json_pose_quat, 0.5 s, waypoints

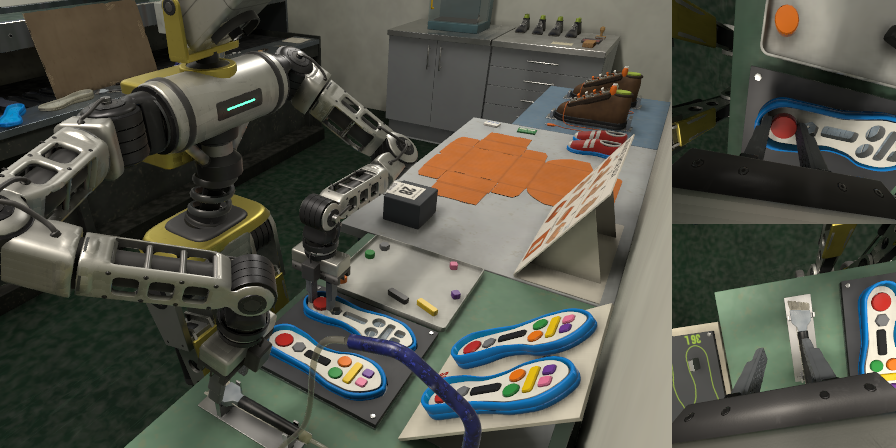R 326 -306 926, -29 -3 -96, -8 100 0, 50. L 272 13 838, 0 0 -100, 100 0 0, 34. Base. Camera 756 -665 1512, -47 72 -51, 84 55 -1
{"right": {"position": [0.326, -0.306, 0.926], "rotation": [0.149, 0.039, -0.988, 0.008], "gripper": 0.050}, "left": {"position": [0.272, 0.013, 0.838], "rotation": [0.001, -0.706, -0.708, 0.002], "gripper": 0.034}, "base": [0.000, 0.000, 0.000]}

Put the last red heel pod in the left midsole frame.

{"right": {"position": [0.326, -0.305, 0.926], "rotation": [0.151, 0.040, -0.988, 0.009]}, "left": {"position": [0.273, 0.013, 0.839], "rotation": [-0.001, -0.703, -0.711, -0.002], "gripper": 0.049}}
